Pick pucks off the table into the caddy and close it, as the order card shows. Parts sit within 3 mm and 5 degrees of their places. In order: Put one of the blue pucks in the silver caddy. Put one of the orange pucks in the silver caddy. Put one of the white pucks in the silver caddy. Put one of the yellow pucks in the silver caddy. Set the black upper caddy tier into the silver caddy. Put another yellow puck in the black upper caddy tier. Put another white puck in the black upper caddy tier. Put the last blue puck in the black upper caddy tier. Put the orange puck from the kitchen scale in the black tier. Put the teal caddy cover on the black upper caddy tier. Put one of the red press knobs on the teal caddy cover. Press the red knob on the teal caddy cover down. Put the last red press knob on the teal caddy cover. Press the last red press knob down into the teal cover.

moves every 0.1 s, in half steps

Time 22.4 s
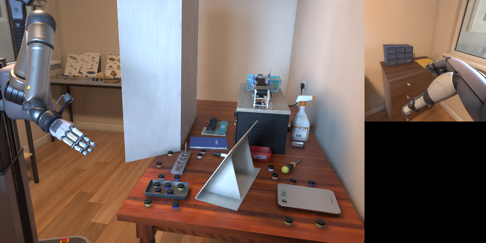C519 R437587446576565509534472410080t513490603i518589604m503590605r489590602e386510508

R500498502
R500502502
R500512502e500514498
R500526502e500530500
R500544502e500546500
R500558502e503558497
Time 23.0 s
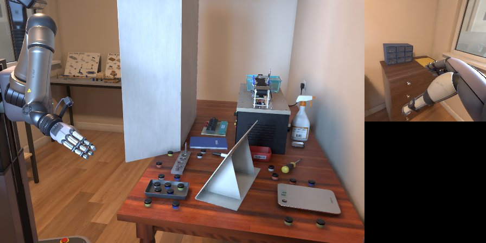C519 R437590446576565509534472410080t513490603i518589604m503590605r489590602e386513508

R500568502e506564491
R500568502e506564493
R500564502e503562495
R500558502e500560498
R499556504e500558500
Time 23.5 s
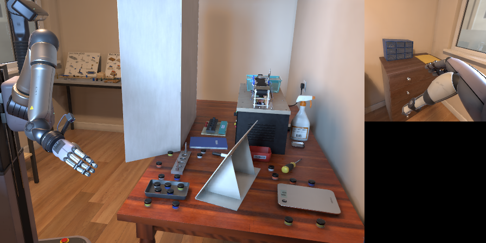C519 R437603446576565509534472410080t513490603i518589604m503590605r489590602e387525507

R499556504e500558500
R500554502e500558500
R500554502e498558500
R500556502e500558500
R500554502e498558500
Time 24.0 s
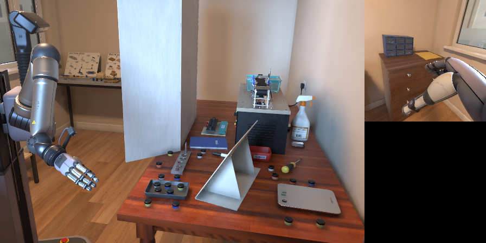C519 R437614446576565509534472410080t513490603i518589604m503590605r489590602e387536507

R500556502e500558500
R500552502e498556501
R500542502e494552507
R500528502e494536507
hold
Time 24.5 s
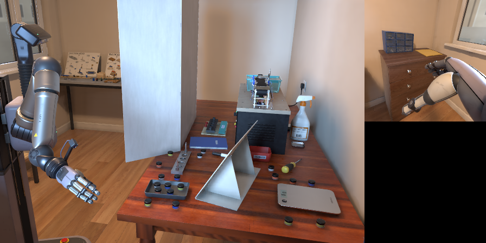C519 R437624446576565509534472410080t513490603i518589604m503590605r489590602e386546508

R500504502
hold
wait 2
R503502505
R508508508502498499500
R518518517504496499500
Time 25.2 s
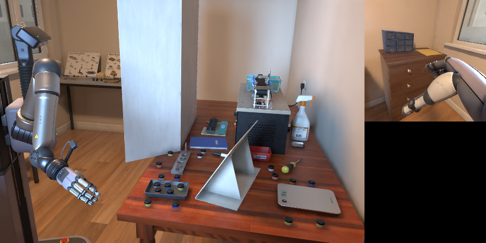C519 R437625446576565509534473410080t513490603i518589604m503590605r489590602e386547508

R529528526507494498500
R539538534509492496500e512516476
R549548545512490495500e514520468
R554556555515488491500e517526463
R562562567519488490500e520532460
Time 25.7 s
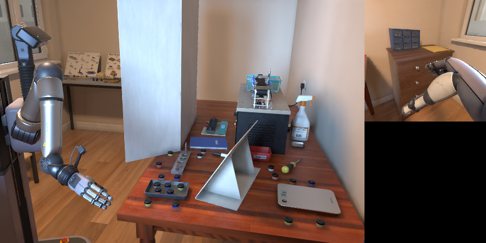C519 R445632453577562517538477410080t513490603i518589604m503590605r489590602e389550504

R567566578522488487500e523538456
R573566588526490486500e522542452
R575564597529490482500e523548448
R575560605531494481500e522554446
R574550609536498478500e518560443
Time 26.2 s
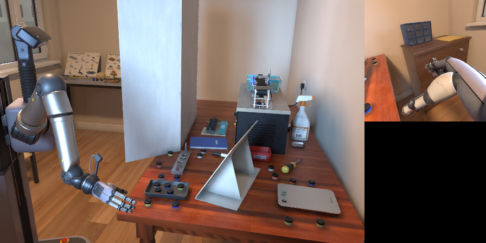C519 R459644470581550532543489410080t513490603i518589604m503590605r489590602e394559495

R574540609539502477500e515564440
R571526604543510476500e510570436
R568514593547518475500e502574433
R559500576553528476500e491580428
R549488551561538478500e480586423
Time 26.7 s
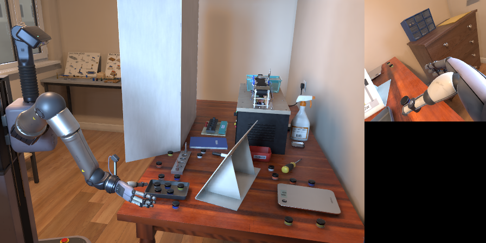C519 R473649489589526537536509407080t513490603i518589604m503590605r489590602e396572483

R537480526568548482500e466592420
R525478500573556487500e454600419
R510482478575558496500e441604422
R496488466573552506500e429610427
R483496461567540512500e419606435
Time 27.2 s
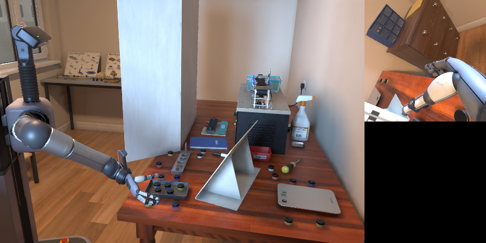C519 R478646489599508510505551414080t513490603i518589604m503590605r489590602e387591468

R473502458556526516500e415604444
R465508456538508520500
R460510455516492520500e402584463
R454512454495476519500e396574472
R449510455477466517500e396550478
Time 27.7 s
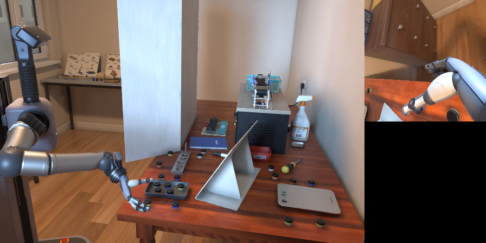C519 R472648481598519507491569428080t513490603i518589604m503590605r489590602e370609459

R446506454463460518500e401518484
R444498453451458517500e408492488
R444486453443458515500e413476493
R447480456438458516500
R449472456436460515500
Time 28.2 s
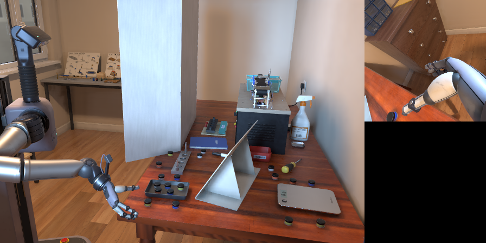C519 R461649472591535524507545411080t513490603i518589604m503590605r489590602e352610457

R452468461436462515500
R457466467438464516500
R462464472440464516500
R466464477443466515500e465420510
R471466483445470513500e473410510
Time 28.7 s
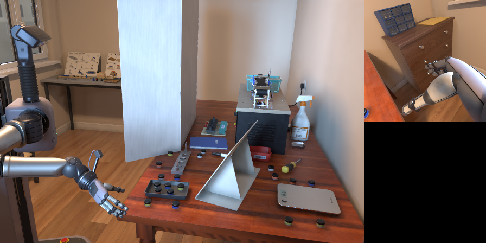C519 R452643465580554527527508404080t513490603i518589604m503590605r489590602e340605458

R476468490450472512500e483410512
R482470498454474511500
R486474499462478511500
R488478499469482509500
R492484500478488507500
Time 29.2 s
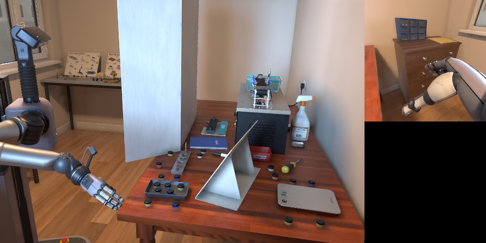C519 R448638463571567522543483411080t513490603i518589604m503590605r489590602e337592460

R496488501484492504500
R498494501
hold
hold
hold
hold
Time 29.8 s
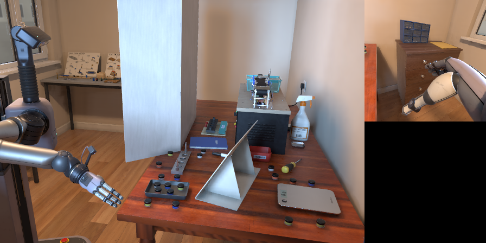C519 R447637463569570519546478414080t513490603i518589604m503590605r489590602e336591460

hold
R501498502
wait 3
B501501499
B505505491
R501498504 B514513476
B525521458
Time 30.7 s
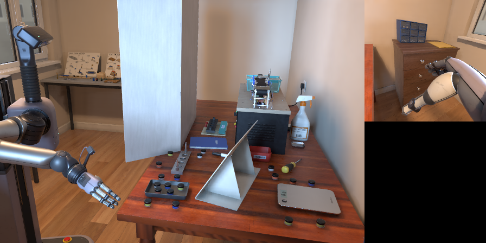C519 R445637461570570516542478412080t513490603i518589604m503590605r489590602e335591463

B535528444
R505500505 B540533435
B543535431
B542534432
B538530439
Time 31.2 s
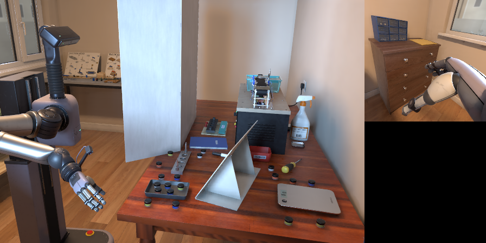C519 R438637457572570499520478405080t513490603i518589604m503590605r489590602e330591483

B530525450
B520518465
B510509483
hold
hold
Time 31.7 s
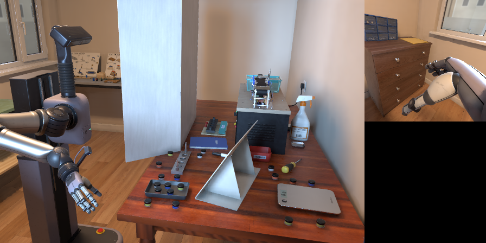C519 R435637455571570493512478403080t513490603i518589604m503590605r489590602e329591492

hold
hold
hold
hold
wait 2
Ri499500500m500489500r500496501
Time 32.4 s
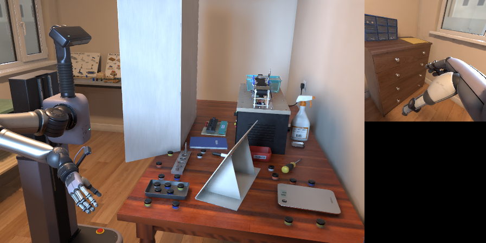C519 R435637455571570494512478403080t513490603i518589604m503590605r489590602e329591492

Ri497500500m500467492r500476499
Ri496500500m501453473r501450481
Ri496500500m502462461r502451459
Rm502481467r502473456
Rm501495483r501494473
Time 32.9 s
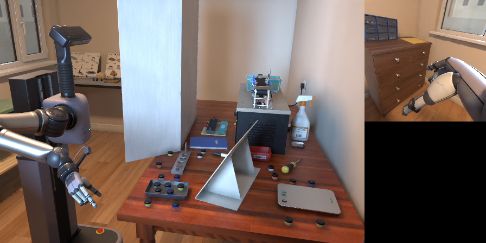C519 R435637455571570493512478403061t513490603i513589604m505537568r491534565e329591492

Rr501499493
Rr500500498
R508502508500498500500t500506501i500489501
R530508522504492501500t500512501i500484501
R554518538506486501500t500513501i500486501r500500499
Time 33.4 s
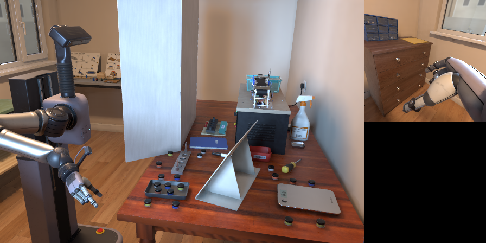C519 R436637456571570495513479403049t513496604i513578605m505536563r491534556e330591492

R579528555510480500500t500512500i500487500
R597536567512476501500t500512500i500494500
R607540576512474501500t500505500i500495500
R612542581512472501500t500504500
R614544582514472501500t500503500i500498500
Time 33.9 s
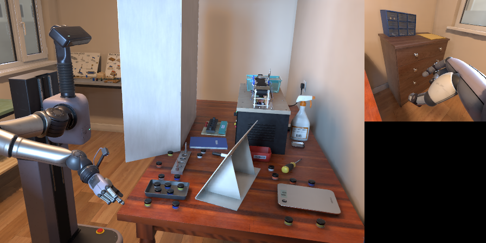C519 R453644468570570510528486405029t513510605i513566605m505536563r491534556e343598483

R613544584514470501500t500503500
R614546582514470501500t500505499i500494499m500500499
R612546581514470501500t500501500i500499500
R610548579514472501500i500501500
R605550575513472499500t500499500
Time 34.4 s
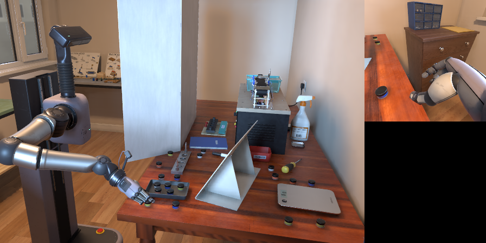C519 R475653484566569531546495412024t513513604i513564605m505536562r491534556e363608478

R589550565511476499500m500500501
R568542550508482500500
R542528531
R520514517502494500500
hold
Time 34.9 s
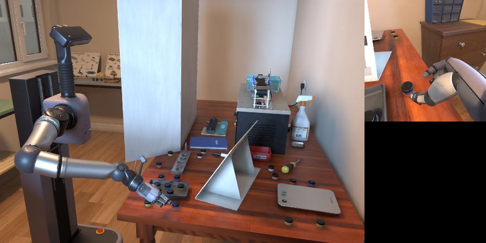C519 R487661494561567542556500417025t513513604i513565605m505536563r491534556e376615479

hold
R500498502
hold
hold
hold
R498496500
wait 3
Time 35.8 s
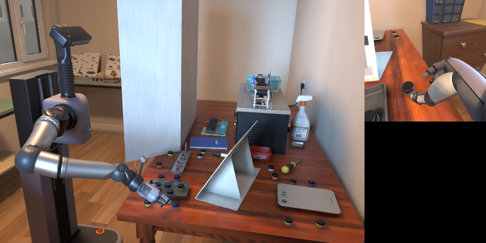C519 R487661494561567542557500418025t513513604i513565605m505536563r491534556e376615479

R510514509
R523528516
R532538522e537530509
R532536522e534534511
R528530521
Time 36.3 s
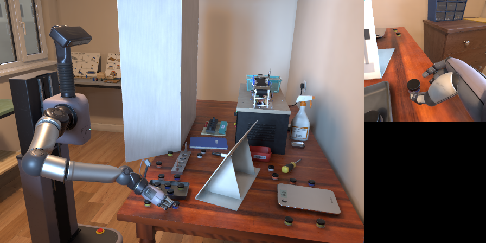C519 R492666496561567542557500418025t513513604i513565605m505536563r491534556e380618480

R522524518
R516516512
hold
hold
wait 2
Rt500505500i500496500
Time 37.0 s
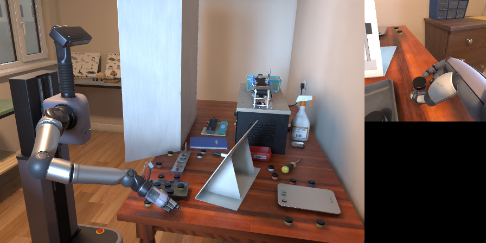C519 R494669498561567542557500418025t513513604i513565605m505536563r491534556e383621481

hold
Ri500496500
Rt500504500i500496500
Ri500496500
Rt500504500i500496500
Rt500504500i500496500
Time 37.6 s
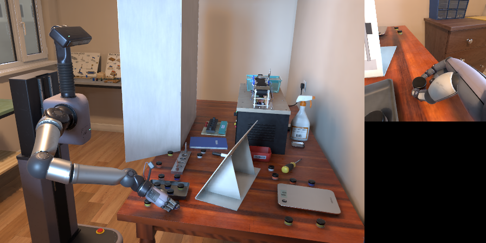C519 R494669498561567542557500418015t513520604i513558605m505536563r491534556e383621481

Rt499500500i500499500
Rt500505499i501494499m500500499r500500499
Rt501510497i502489497m500500497r500500497
Rt501514496i502487496
Rt501513497m500500497r500500498
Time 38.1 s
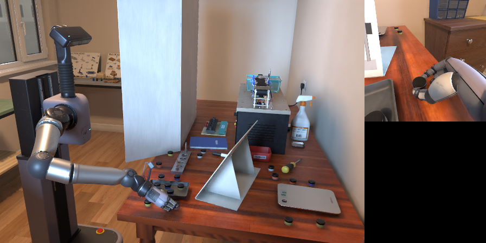C519 R494669498561567542557500418012t513521604i514556605m505537560r491534553e383621481

R499484504t501514497i501487497m500500497r500500498
R501458506500496500500r500500498
R502432525500490500500i501487496m500500497r500500498
R506418557500484500500
R508420591500478500500i502486496m500500497r500501498
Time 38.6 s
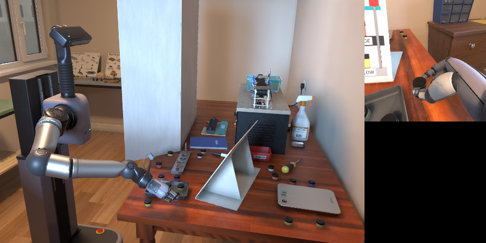C519 R495659503559567545561500421012t513521604i513556605m505537556r491534550e383618481

R510432618500474500500
R512448633500472500500
R512460641500472500500m500501498r500501498e551508517
R514470644500472500500e557514520
R513476645500472500500e564516526
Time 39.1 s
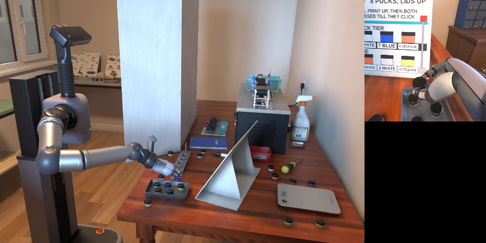C519 R497650528550567555574500433013t513521604i513556605m505538553r491535547e391618483

R515480648500472500500e570516532
R515480648500472500500e573514537
R515480648500472500500
R513482647500472500500
R513482647500472500500
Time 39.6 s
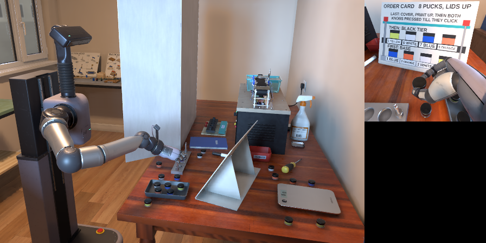C519 R499647557539567563585500448013t513521604i513556605m505538553r491535547e405620490

R513482647500472498500e580508561
R512482649500472498500e578508567
R514484650500472500500e577506573
R515486648500472500500e575504580
R515492648500472500500
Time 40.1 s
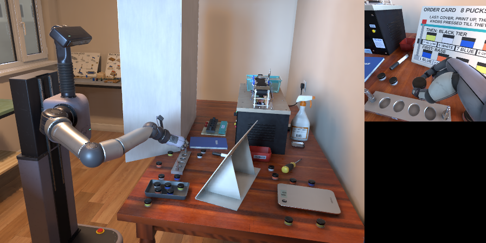C519 R502644585526567570593500465013t513521604i513556605m505538553r491535547e420621502

R513506645500474500500
R512526641500474500500
R510554616500474500500e540524580
R506584578500474498500e519540556
R503596540500478498500
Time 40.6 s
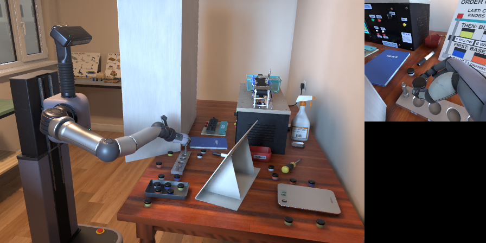C519 R504653608513567573598500482013t513521604i513556605m505538553r491535547e430623518

R501590515500484498500
R499566506
R498540501
R500518502500498500500
hold
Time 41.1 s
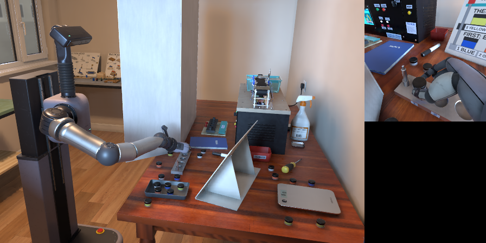C519 R504663609510567574599500487013t513521604i513556605m505538553r491535547e429628521

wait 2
R498498500
R498500500
R500502498
R500506498
R500510498
R500514500
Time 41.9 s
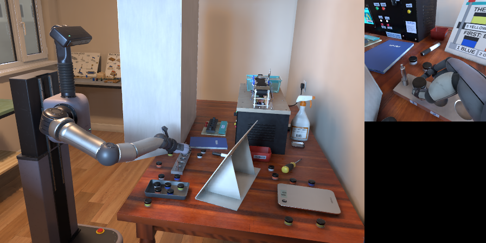C519 R504664608509567574599500487013t513521604i513556605m505538553r491535547e429629521

R500516502
R500516502
R498512501
R498508501
hold
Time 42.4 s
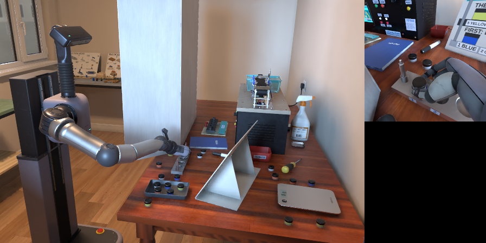C519 R504667608509567574599500487013t513522604i513556605m505538553r491535547e429630521

hold
hold
R500500502
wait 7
Rt500511497i501489497r500501500
Rt500504499i500496499
Rt500499500i500501500r500499500
Rt500498500i500502500r500499500
Rt500497500i500504500
Rt500496500i500505500
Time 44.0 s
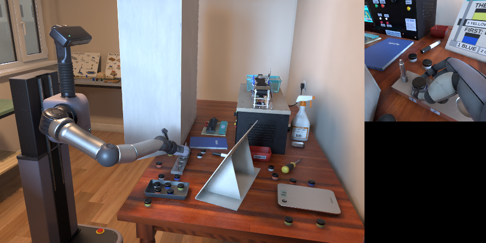C519 R504667608509567574599500487016t514519604i513558605m505538553r491535547e429630521

Rt499493500i500508500m500499504r500499503
Rt499493500i500508500m500498506r500499504
Ri499507500m500499507r500499506
Rt498497500m500500505r500499505
R498494500t499501500i500499500m500501504r500500504
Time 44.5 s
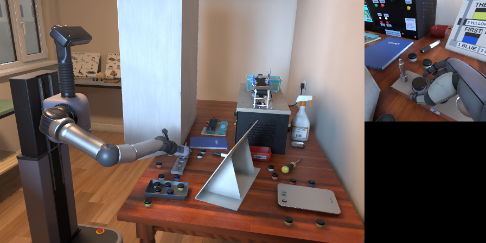C519 R504667608509567574599500487028t513511604i512568605m505536560r491534553e429630521

R491476494498500500500
R483454484494498501500
R459440459487496501500
R432442432481492502500i500499500e469448418
R410452408477492502500e449448399
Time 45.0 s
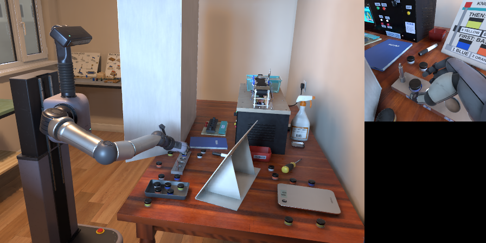C519 R499660603508570571599500489026t512513604i513566605m505537562r491534555e427624514

R398464396475490502500e435448395
R393474393472490503500e423452396
R390482395472488503500
R401494408476490504500
R415506426479492503500
